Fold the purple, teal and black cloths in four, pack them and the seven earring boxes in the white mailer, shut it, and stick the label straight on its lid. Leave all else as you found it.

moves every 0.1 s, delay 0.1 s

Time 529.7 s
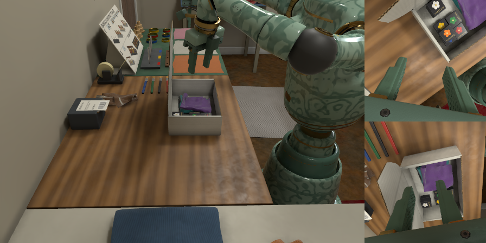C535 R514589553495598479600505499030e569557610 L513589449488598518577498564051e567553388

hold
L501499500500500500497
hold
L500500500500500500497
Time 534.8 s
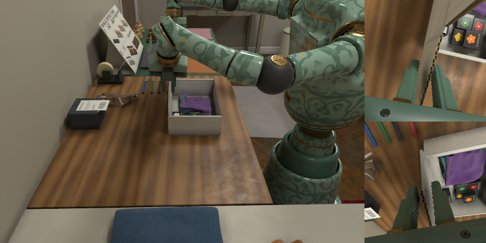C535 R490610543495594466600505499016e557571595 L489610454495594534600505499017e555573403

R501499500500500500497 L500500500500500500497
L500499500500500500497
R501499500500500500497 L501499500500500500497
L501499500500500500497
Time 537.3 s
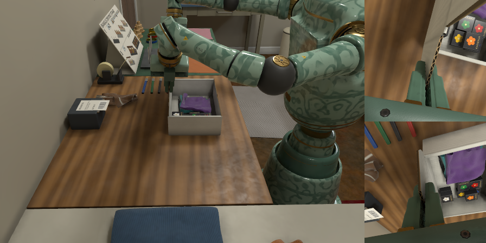C535 R491610543493594465600505495003e558571596 L490610454494594534600505503003e556573401

R504500499499513500500 L505500501501487500500
R505500499499515500500 L505500501501486500500
R505500499499516500500 L505500501501485500500
R505499498499516501500 L505500502501484500500
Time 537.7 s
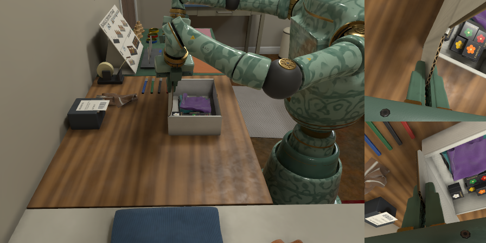C535 R493610543487593467597505475004e560571600 L492610454487593533597505524004e558573397

R505499498499516500500e505494508 L505500502501484500500
R505499497499516500500e505493507 L505500503501484500500e504494493
R505499497499516500500 L505499503501484500500
R505499497499516500500 L505499503501484500500
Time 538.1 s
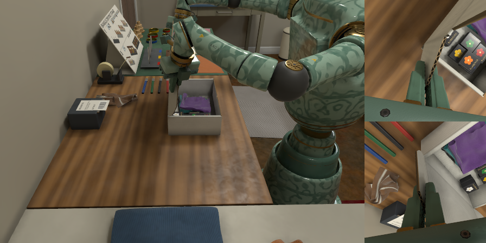C535 R495610543479593470588505452004e563569604 L494610455479593531588505546004e560572393

R505499496499516500500 L505499503501484500500
R505499496499516500500 L505499504501484500500
R504499496499516500500 L505500504501484500500
R504500497499514500500 L504500504500486499500
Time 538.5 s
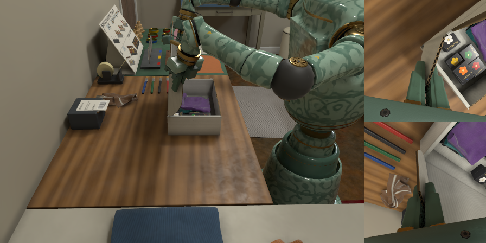C535 R497610541472593475573504432004e564567606 L496610456472592526574504567004e562570391

R503499497499512500500 L503499503500488499500
R502499498500509500500 L503499503501491500500
R502499498500507500500 L502499502501493500500
L501499501500496500500
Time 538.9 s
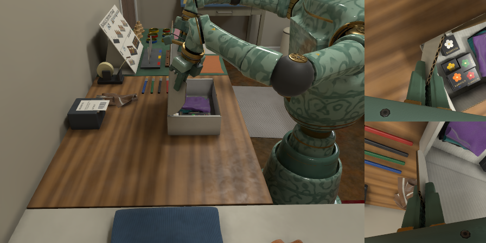C535 R498610540468592479560503420004e564565605 L497610458468592521561503579003e561568392

hold
R501499500500501500500
hold
hold
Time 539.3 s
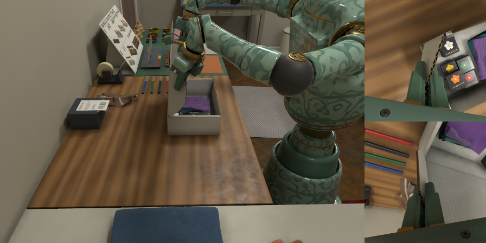C535 R498610540467592481557503418003e564565605 L497610458467592520558503581003e561568392

R501499499500503500500 L502499500500496500500
R501499498500506500500 L502499501500493500500
R502499497499510500500 L502500503501490500500
R503499496499513500500 L503500504501487500500
